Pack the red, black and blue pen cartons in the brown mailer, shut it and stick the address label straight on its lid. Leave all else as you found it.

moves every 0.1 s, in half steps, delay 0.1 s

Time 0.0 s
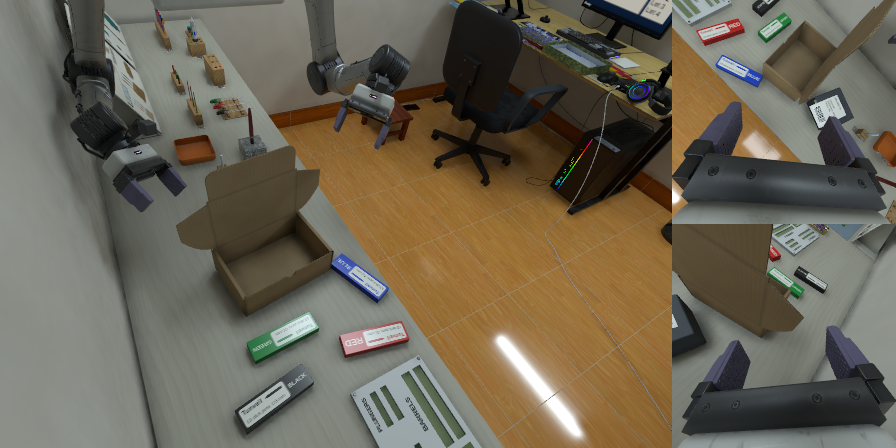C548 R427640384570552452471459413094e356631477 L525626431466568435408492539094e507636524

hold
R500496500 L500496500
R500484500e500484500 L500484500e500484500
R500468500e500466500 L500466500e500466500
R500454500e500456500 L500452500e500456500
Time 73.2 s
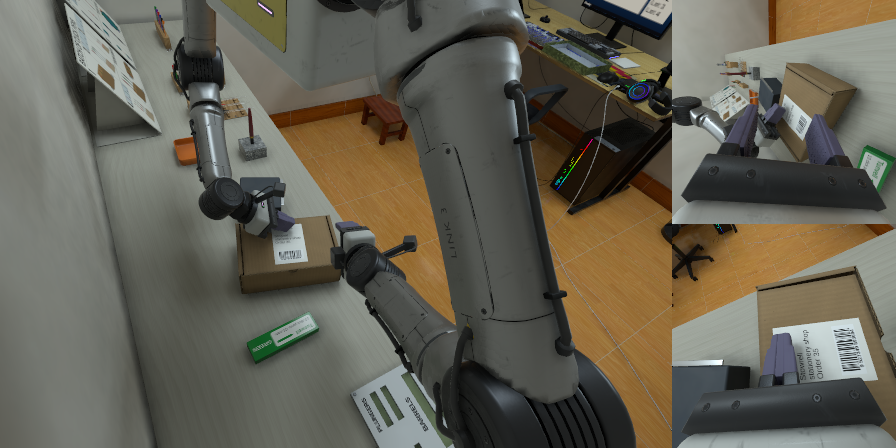C548 R491670398579558518522500403000e432608460 L520647370481553582513585448060e543572269

R496496502500500502510
R490482500500500502533
R480454496
R468434490500500500540
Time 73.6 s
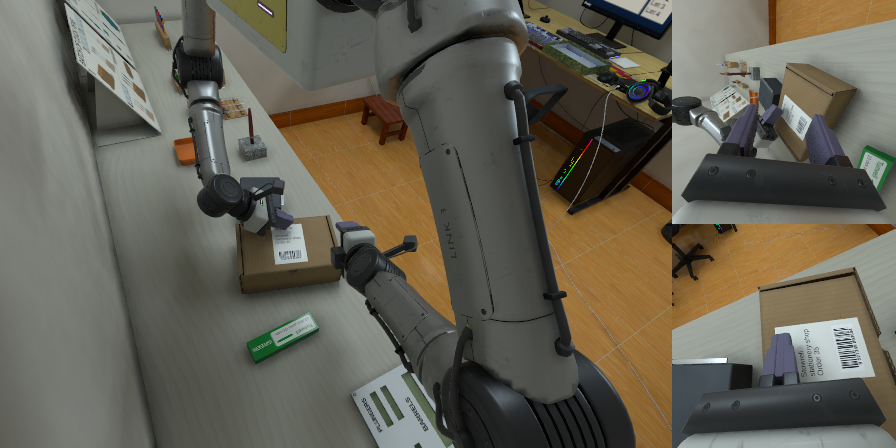C548 R488664398579559518522500402007e430607462 L520646370481553582513585448060e543572269

R452422488500500500540
R440418486500500500540
R434420484500500500540
R436424484502498498540
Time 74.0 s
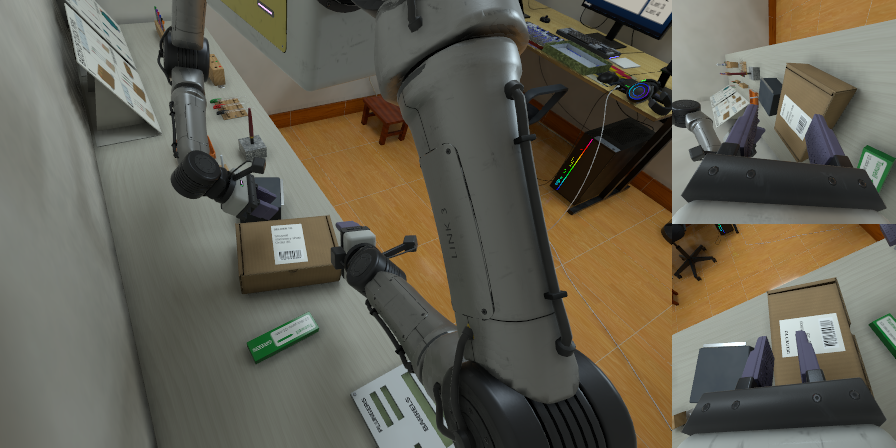C548 R477649395578559518522500402039e421604465 L520646370480553582512585448060e543572269

R450442488
R466462492500500500500
R484480496
hold
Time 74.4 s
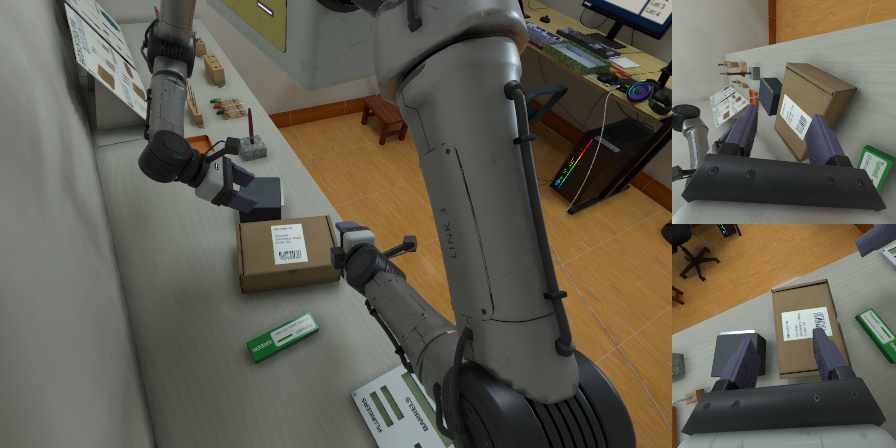C548 R469640394579559518522500403070e415602464 L520646370481553582513585448060e543572269

hold
hold
hold
hold
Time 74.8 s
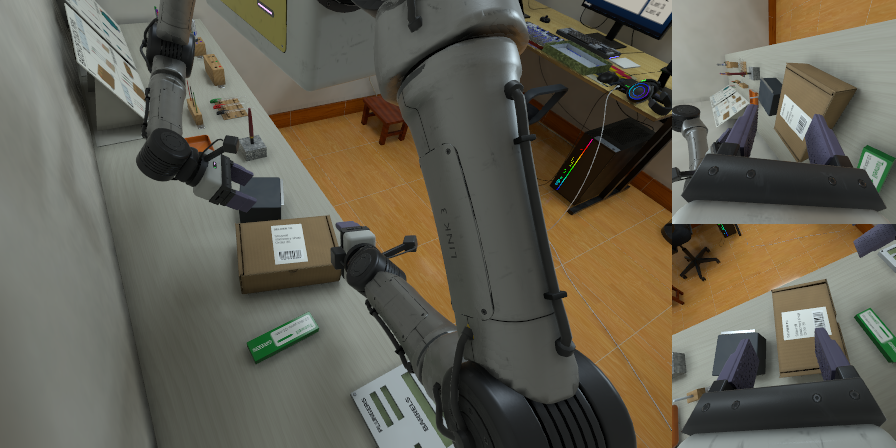C548 R469640394579559518522500403070e415602464 L520647370481553582513585448060e543572269

hold
hold
hold
hold
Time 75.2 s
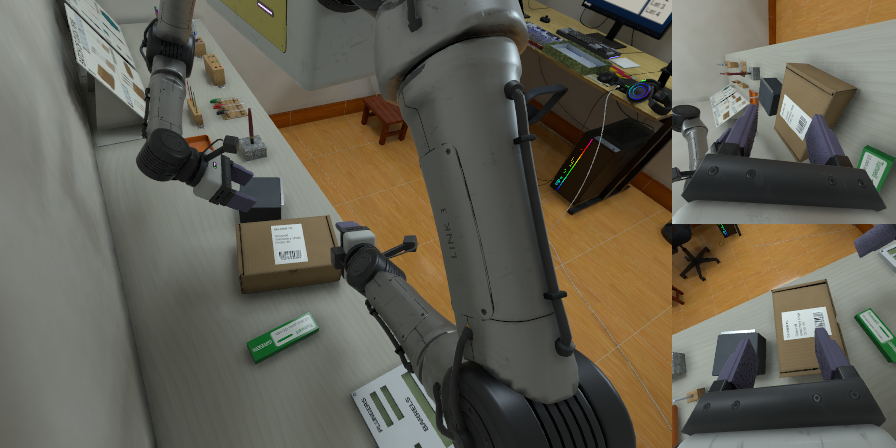C548 R469640393579559518522500403070e415602464 L520647370481553582513585448060e543572269

done
